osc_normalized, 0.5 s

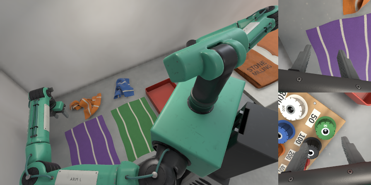R 234 -516 120, 0 0 -100, 98 20 0, 66. L 717 225 195, 0 0 -100, -83 -56 0, 52. Base. Camera 51 301 957, 37 -46 -80, -85 -53 -9

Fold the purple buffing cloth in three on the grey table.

[0.376, 0.589, 0.007, 0.003, -0.008, -0.187, -0.12, 0.020, 0.043, -0.101, 0.000, 0.003, -0.285, 0.11, 0.000, 0.000, 0.000]
